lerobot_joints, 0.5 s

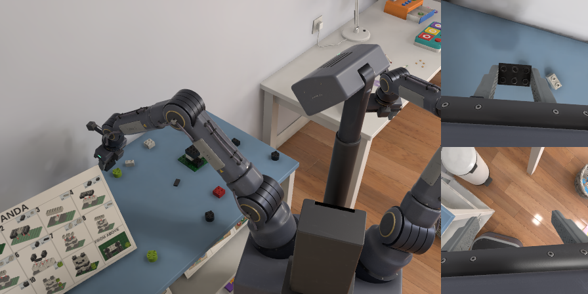R joints -11 21 16 96 -32 53 20, 509 -82 219, 36 13 -92, 33 -95 -1, 110. L joints 72 24 -9 77 3 35 -7, 172 787 88, 10 40 -91, 97 -25 0, 46. Torso joints 413. Base. Camera -766 27 1193, 69 24 -68, 30 -95 -3
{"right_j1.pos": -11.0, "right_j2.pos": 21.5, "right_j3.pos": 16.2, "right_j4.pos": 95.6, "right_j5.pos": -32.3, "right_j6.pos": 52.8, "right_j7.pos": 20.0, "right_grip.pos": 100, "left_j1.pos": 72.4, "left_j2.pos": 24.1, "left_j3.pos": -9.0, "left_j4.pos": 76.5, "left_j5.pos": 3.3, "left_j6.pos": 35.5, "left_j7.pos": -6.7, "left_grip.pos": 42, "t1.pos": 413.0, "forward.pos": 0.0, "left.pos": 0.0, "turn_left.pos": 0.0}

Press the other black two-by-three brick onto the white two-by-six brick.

{"right_j1.pos": -11.0, "right_j2.pos": 21.5, "right_j3.pos": 16.2, "right_j4.pos": 95.6, "right_j5.pos": -32.3, "right_j6.pos": 52.8, "right_j7.pos": 20.1, "right_grip.pos": 100, "left_j1.pos": 77.1, "left_j2.pos": 14.9, "left_j3.pos": 6.3, "left_j4.pos": 91.9, "left_j5.pos": 9.4, "left_j6.pos": 34.1, "left_j7.pos": -40.0, "left_grip.pos": 33, "t1.pos": 413.0, "forward.pos": 0.0, "left.pos": 0.0, "turn_left.pos": 0.0}
